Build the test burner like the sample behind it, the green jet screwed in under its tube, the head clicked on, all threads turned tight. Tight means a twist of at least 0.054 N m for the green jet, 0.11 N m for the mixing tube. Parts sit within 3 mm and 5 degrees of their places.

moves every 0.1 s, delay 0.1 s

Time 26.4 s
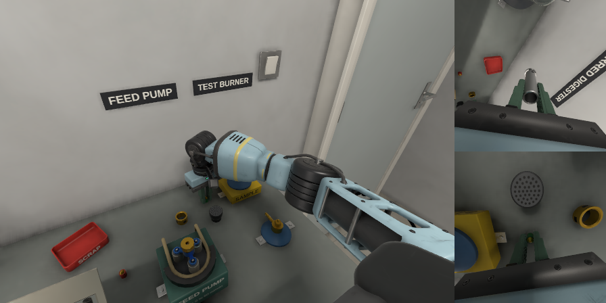C534 R478629371500600500422500437014e541570327 L370552289476572565433439543024e364552190

hold
hold
R501496500
R502490499
R506482497500498500500
R511476493500496500500
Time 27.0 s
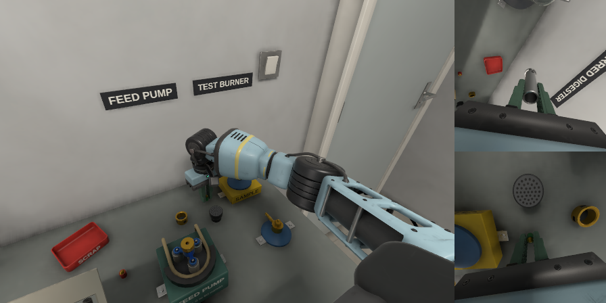C534 R479625370500600500423500437014e544568328 L370552289476572565433439543024e364552190

R520471489500494500500
R528470484500493500500e538496504
R535474480499493500500
R539479478499492500500
R542483477499491500500
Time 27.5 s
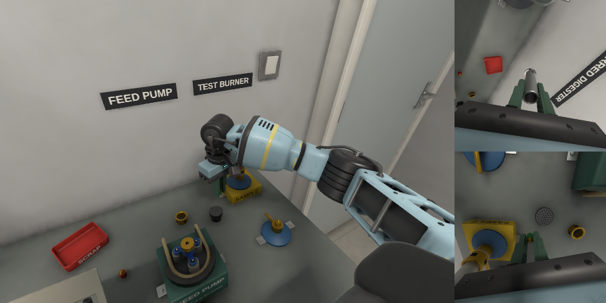C534 R494611362500600501431500427014e565565329 L370552289476572565433439543024e364552190

R543486475499491500500
R544488475499492500500
R544491475500492499500
R544495474500492499500
R542497475499492500500
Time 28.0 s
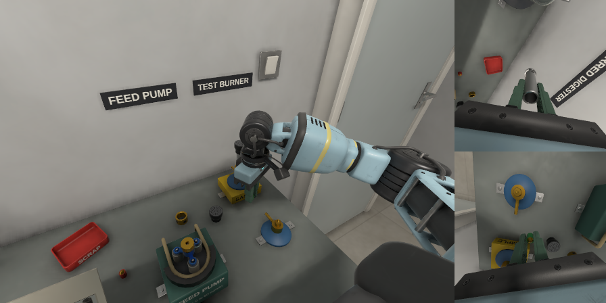C534 R518606348500600501443501418014e591562323 L370552289476572565433439543024e364552190

R537501479499493500500
R530504483499494500500
R521505488499495500500
R512504494500497500500
R505503498
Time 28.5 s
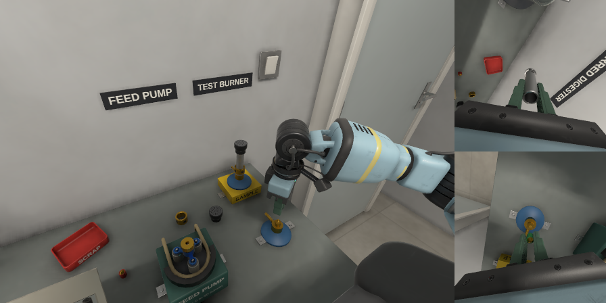C534 R532607340500600500452500412014e605559315 L370552289476572565433439543024e364552190

R501501499
hold
hold
R500503500
R500508500500499500500
R500513499500498500500
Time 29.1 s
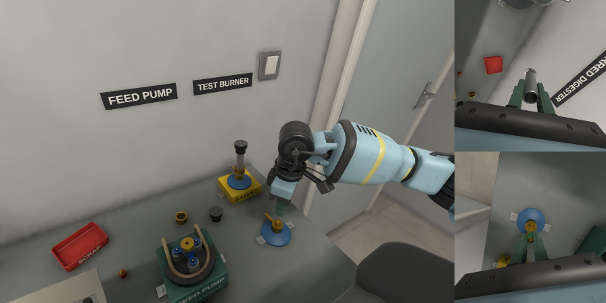C534 R532608340500600500452500412014e606559315 L370552289476572565433439543024e364552190

R500515499500498500500
R500514499
R500511500
R500508500
R500505500500504500500
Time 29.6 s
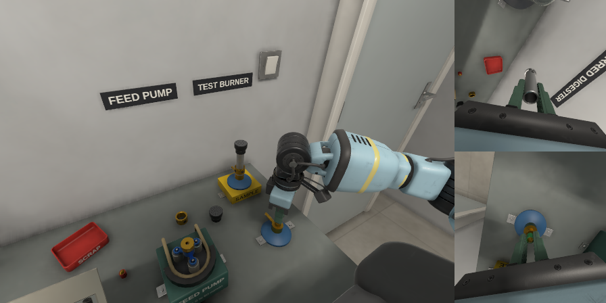C534 R532615340500600500454500411014e606561314 L370552289476572565433439543024e364552190

R500503500500523500500
R501500500500545500500
R500501500500556500500
R500501500500559499500
R500501500501560499500
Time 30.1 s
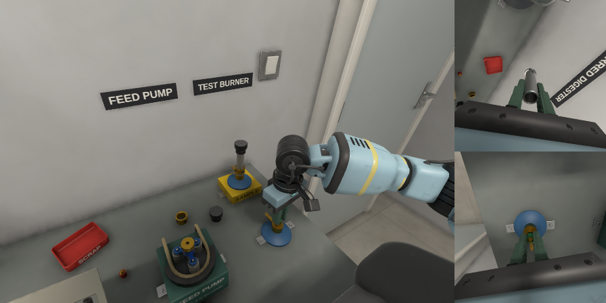C534 R532616340500600500414499449014e606562314 L370552289476572565433439543024e364552190

R500501500501560500500e500499500
R500501500500560500500
R500501500500560500500
R500501500501560500500
R500501500500560500500
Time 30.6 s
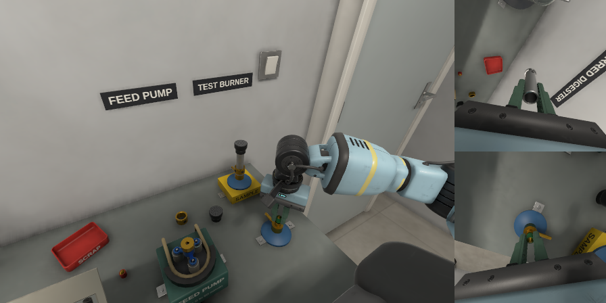C534 R532616340500600500422500563014e605564314 L370552289476572565433439543024e364552190

R500501500500560500500
R500501500500560500500
R500501500500560500500
R500501500500560499500
R500501500500560499500
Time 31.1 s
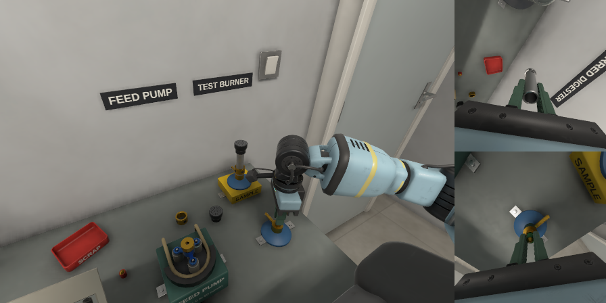C534 R532616340500600500522500597014e605566314 L370552289476572565433439543024e364552190

R500501501501560500500e499500500
R500501501501560500500
R500501501501560500500
R500501501500561500500
R500501501500560499500
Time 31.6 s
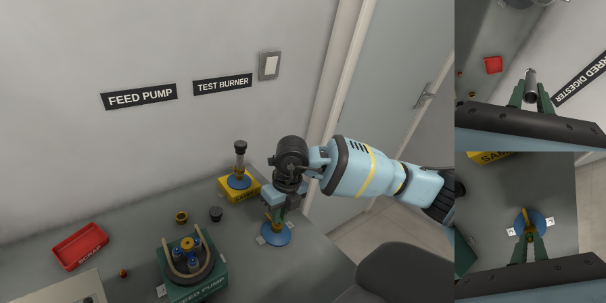C534 R532616340500600500597500523014e605567314 L370552289476572565433439543024e364552190

R501501501501560499500
R501501501501560500500
R501501501501560500500
R501501500500560499500e499502500
R501501500500560499500
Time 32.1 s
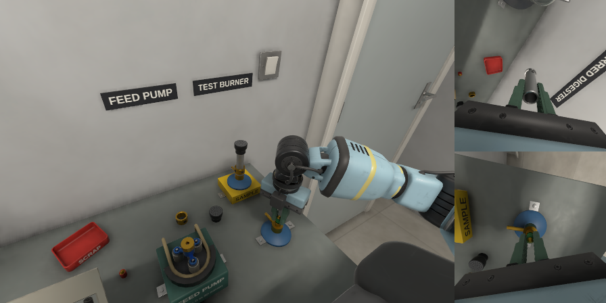C534 R532616340500600500563500423014e604569313 L370552289476572565433439543024e364552190

R501501500501558499500
R501501500500538500500
R501501500500515500500
hold
hold
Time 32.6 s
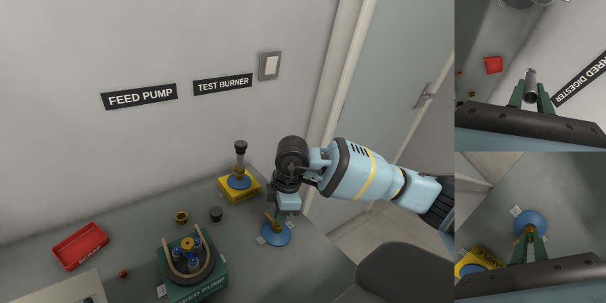C534 R532616340500600500501500400014e604570313 L370552289476572565433439543024e364552190

R501501500500499499510
hold
hold
hold
R500499500500497500500
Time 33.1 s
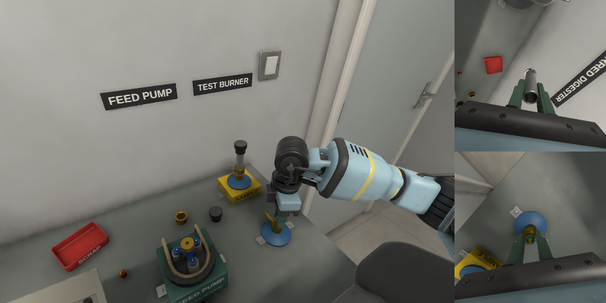C534 R532617340501600500501500400024e604570313 L370552289476572565433439543024e364552190

R499500500500478501500
R499500500500455501500
R500500500500443500500
R500500500500441500500
R500500500499440500500
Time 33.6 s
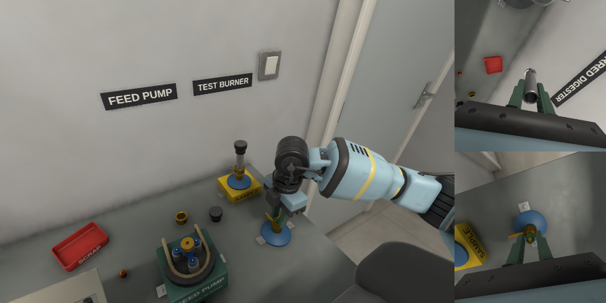C534 R532617340500600500562500422024e604569313 L370552289476572565433439543024e364552190

R500499500499440500500
R500500500500440500500e501493502
R500500500500440500500
R500499500500440500500
R500500500500440501500
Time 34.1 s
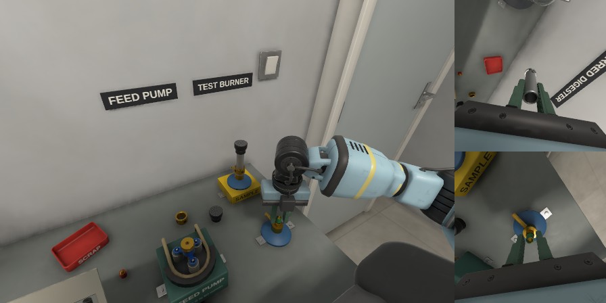C534 R532616340500600500599500510024e605567314 L370552289476572565433439543024e364552190

R500501500499441500500
R500500500499441500500
R500500500500440500500
R500500500500440501500
R500500500500440500500
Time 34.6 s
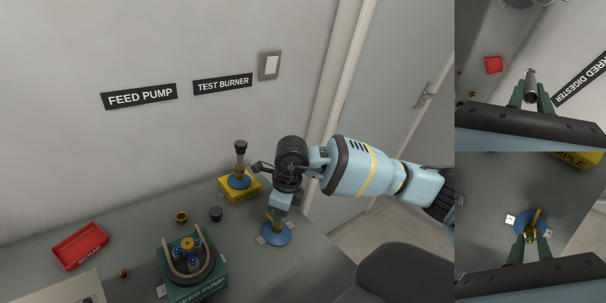C534 R532616340500600500535500594024e605566314 L370552289476572565433439543024e364552190

R501499500500440500500
R500500500499440500500e501494501
R500500500499441500500
R500500500500441500500
R501500500500440500500
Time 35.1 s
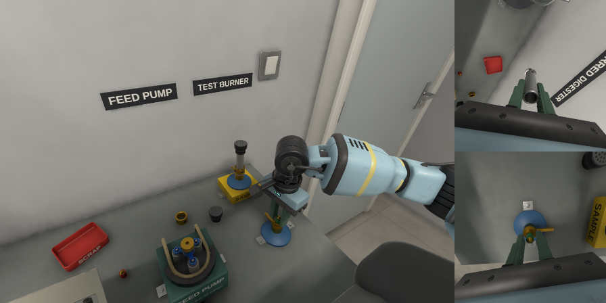C534 R532616340500600500424500565024e605564314 L370552289476572565433439543024e364552190

R500499500500440500500
R500500500499440500500
R500500500499440500500
R500500500500440500500
R500500500500441500500
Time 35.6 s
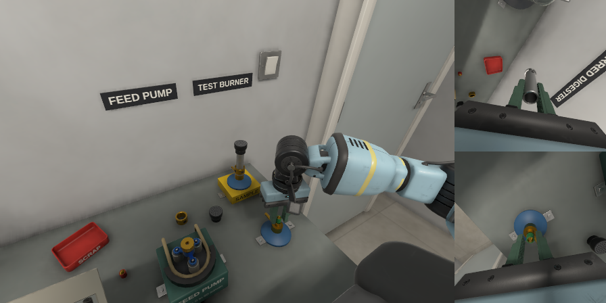C534 R532616340500600500404500471024e605563314 L370552289476572565433439543024e364552190

R500500500500443500476
R500500500500462500500e500495501
hold
R500500500500498500500
R500500500500503500500
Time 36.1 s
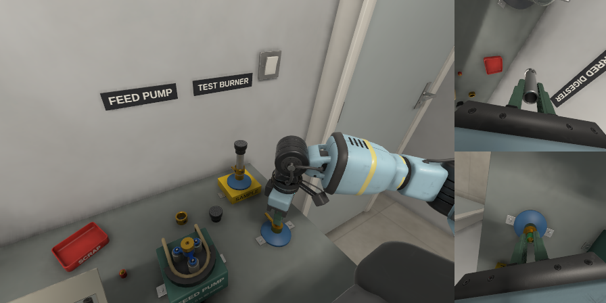C534 R532617340500600500452500412014e605562315 L370552289476572565433439543024e364552190

R500500500500522500500
R500500500500545500500
R500500500500557500500
R500500500500560500500
R500500500500560500500
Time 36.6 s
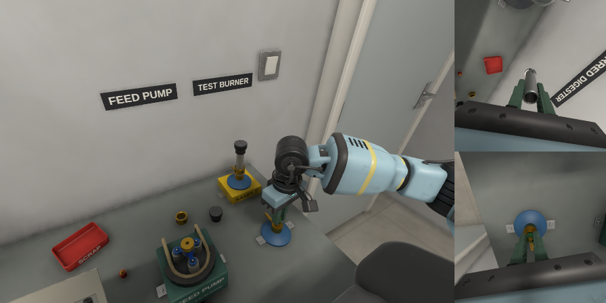C534 R532617340500600500408500460014e605563314 L370553289476572565433439543024e364552190

R500500500500560500500
R500500500501560500500
R500500500501560500500
R500500500500560500500e500500500
R500500500500561500500
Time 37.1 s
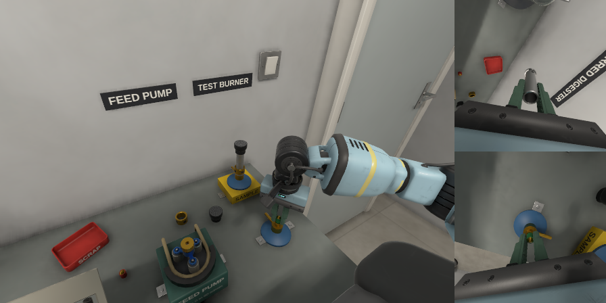C534 R532617340500600500424500565014e605564314 L370552289476572565433439543024e364552190

R500500500500561500500
R500500500500560500500
R500500500501560500500
R500500500501560499500
R500500500500560499500
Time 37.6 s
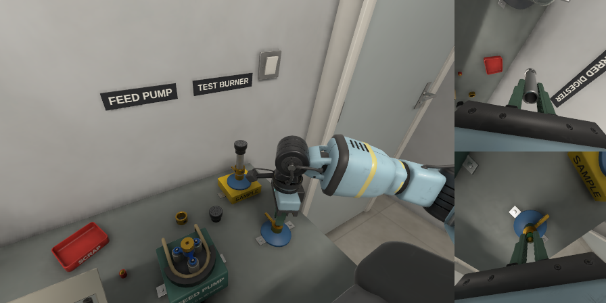C534 R532617340500600500525500597014e605566314 L370552289476572565433439543024e364552190

R500500500500560500500e500500500
R500500500501560500500
R500500500501560499500
R500500500500560500500
R500500500500560500500
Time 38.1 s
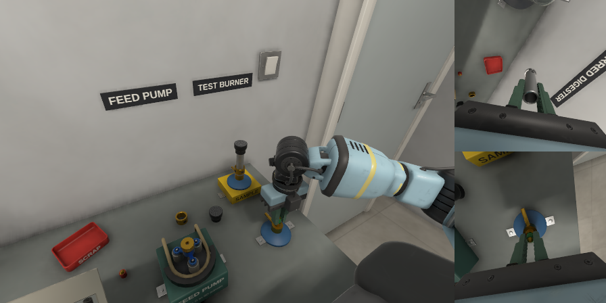C534 R532617340500600500598500520014e605567313 L370552289476572565433439543024e364552190

R500500500500560499500
R500500500500560499500
R500500500501560500500
R501500500501560499500e500501500
R501500500500560499500
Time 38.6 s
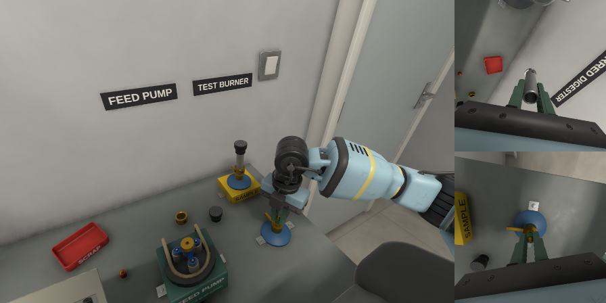C534 R532617340500600500561500421014e604569313 L370552289476572565433439543024e364552190

R500500500500557500500
R500500500500538500500
R500500500500515500500
hold
hold
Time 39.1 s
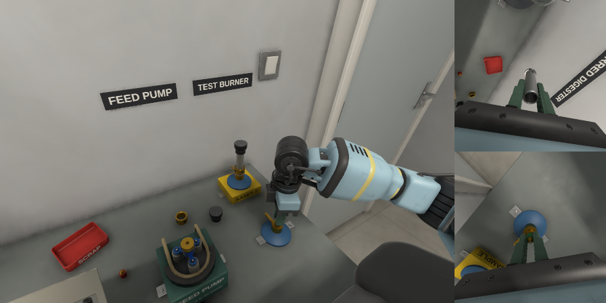C534 R532617340500600500498500400014e604570313 L370552289476572565433439543024e364552190

R501500500500500500510
hold
hold
hold
R500500500500488500500
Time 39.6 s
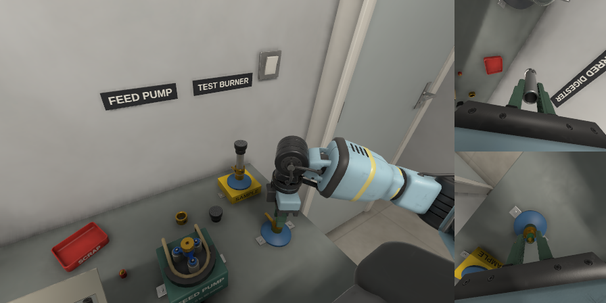C534 R532617340500600500498500400024e604570313 L370552289476572565433439543024e364552190

R500500500500465500500
R500500500500448500500
R500500500500441500500
R500500500500440500500
R500499500500440500500
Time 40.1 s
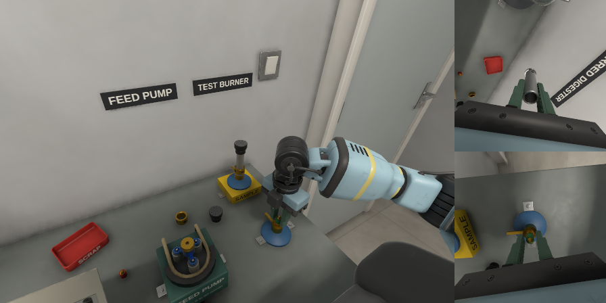C534 R532617340500600500569500428024e604569313 L370552289476572565433439543024e364552190

R500499500499440500500
R500500500499440500500e501494502
R500500500500440500500
R500500500500440500500
R500500500500440501500
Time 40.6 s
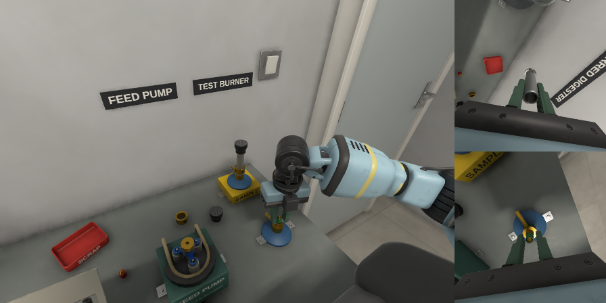C534 R532616340500600500595500530024e605566314 L370552289476572565433439543024e364552190

R500501500499440501500
R500500500500440500500
R500500500500440500500
R500499500500440500500
R500500500500440500500e500494501
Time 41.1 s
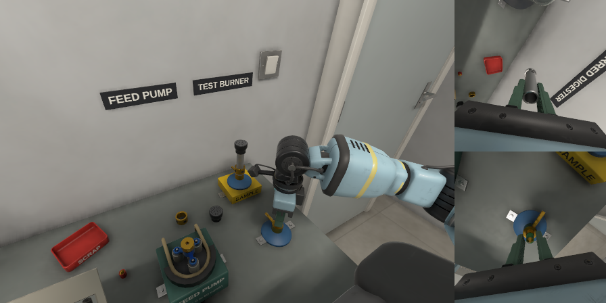C534 R532616340500600500504500600024e605565314 L370552289476572565433439543024e364551190

R500500500499440500500
R500500500499440500500
R500500500500440500500
R500500500500440500500
R501500500500440500500
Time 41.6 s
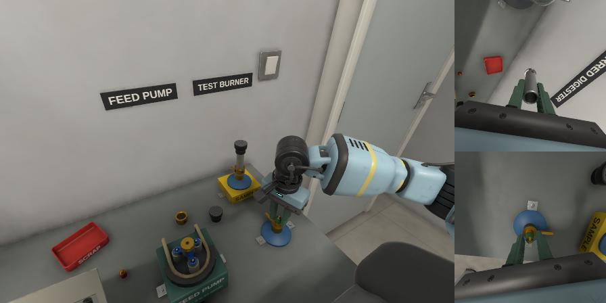C534 R532616340500600500412500548024e605564314 L370552289476572565433439543024e364552190

R500500500499440500500
R500500500499440500500
R500500500500440500500
R500500500500440500500e501494501
R500500500500440500500
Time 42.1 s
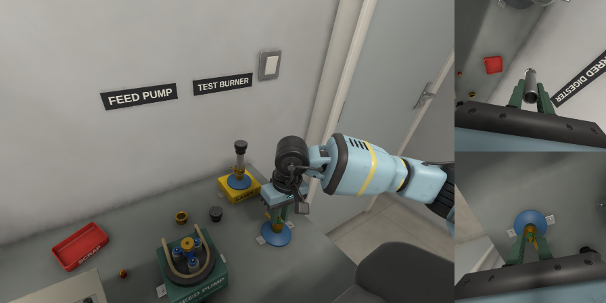C534 R532617340500600500418500442024e605562314 L370552289476572565433439543024e364552190

R500499500500451500476
R500500500500474500500
R500500500
hold
R500500500500511500500
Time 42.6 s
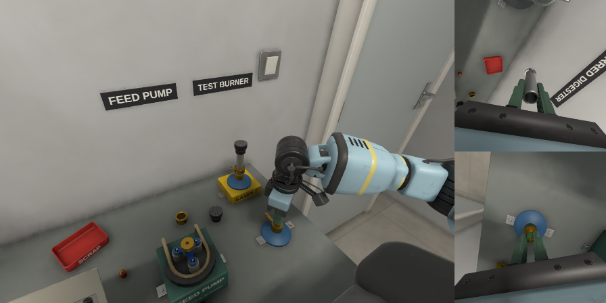C534 R532617340500600500452500412014e605562315 L370552289476572565433439543024e364552190

R500500500500535500500
R500500500500553500500
R500500500500559500500
R500500500500560500500
R500500500500560500500
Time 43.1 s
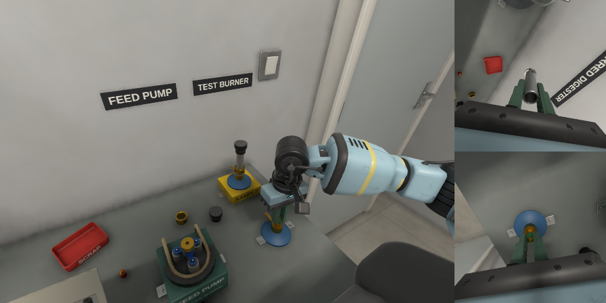C534 R532617340500600500404500471014e605563314 L370552289476572565433439543024e364552190

R500500500501560500500
R500500500501560500500
R500500500500560500500e500499500
R500500500500560500500
R500500500501560500500
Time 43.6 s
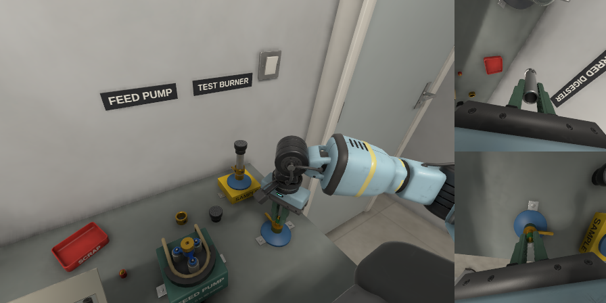C534 R532617340500600500432500573014e605564314 L370552289476572565433439543024e364552190

R500500500501560500500
R500500500500560500500
R500500500500560500500
R500500500500560500500
R500500500501560499500
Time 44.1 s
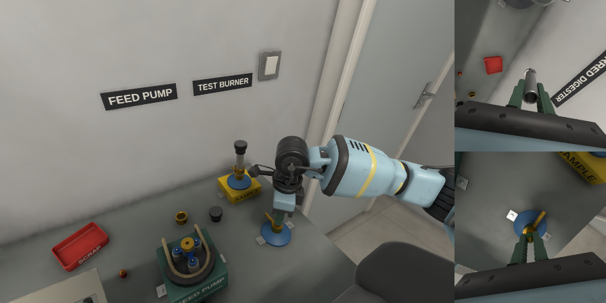C534 R532617340499600500546500589014e605566314 L370553289476572565433439543024e364552190

R500500500501560499500
R500500500500560500500e500500500
R500500500500560500500
R500500500501560499500
R500500500501560499500
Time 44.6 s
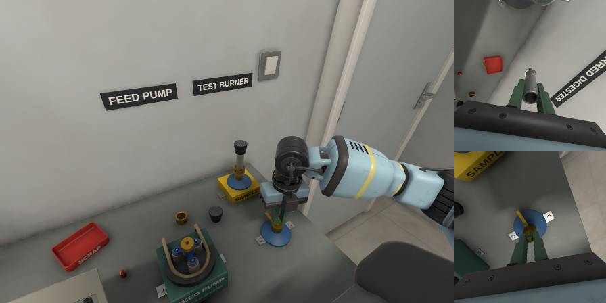C534 R532617340500600500600500498014e605567314 L370552289476572565433439543024e364552190

R500500500500560500500
R500500500500560500500
R500500500500560500500
R500500500500560500500
R500500500500561499500e500501500
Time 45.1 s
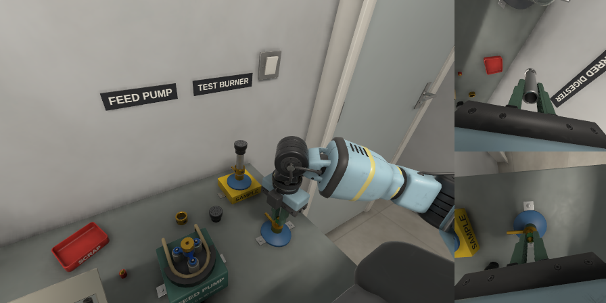C534 R532617340500600500542500409014e604570313 L370553289476572565433439543024e364552190

R500500500500549499500
R501500500500526500500
hold
hold
hold
